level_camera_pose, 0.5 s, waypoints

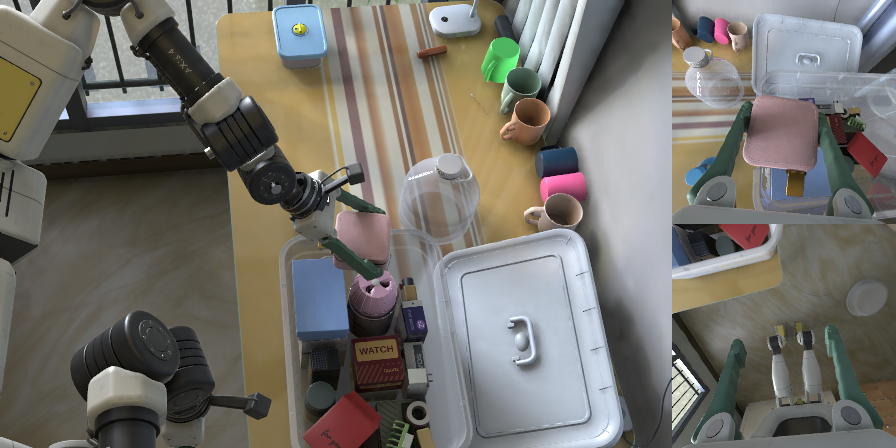R -125 1164 346, 0 100 0, 6 0 -100, 124. L 131 1227 689, 69 72 -4, -6 0 -100, 94. Camera 1475, 5 86 51, 100 -6 0
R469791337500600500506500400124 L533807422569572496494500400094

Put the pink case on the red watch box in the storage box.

L541811389569572490486500401084
